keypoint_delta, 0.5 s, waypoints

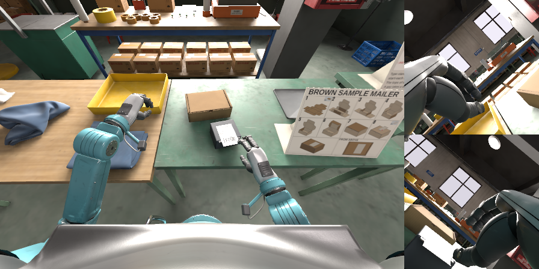R 143 423 234, -17 64 74, -15 -76 63, 44, tips 15 17 124, 21 76 125, 4 76 125. L -199 354 373, 12 74 66, -13 67 -73, 6, tips 15 -36 124, 21 -57 125, 4 -57 126. Base. Head 0 54. Camera 1378, 0 81 58, 100 0 0

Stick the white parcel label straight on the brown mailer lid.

R481572579501502498500495503t500500500i500499500m500500500 L500500501500504496501498503t500500500i500500500m500500500 B500500500 E499500
